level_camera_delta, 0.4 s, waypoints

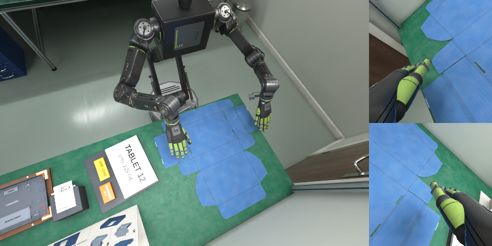R 40 783 259, -9 98 19, 40 21 -89, 28, tips 55 104 74, 26 141 100, 5 154 102, -18 145 98, -39 123 85. L 501 857 428, -9 98 19, -39 -21 90, 28, tips 56 -104 75, 26 -141 101, 4 -154 102, -18 -145 97, -39 -120 89. Base. Camera 1740, 10 92 39, 99 -10 0

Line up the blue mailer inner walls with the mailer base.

R469552455500499500499t500500500i500502497m500499500r500500500l500500500 L500500500500500500501t500500500i500497496m500500500r500501501l500498498 B500500500
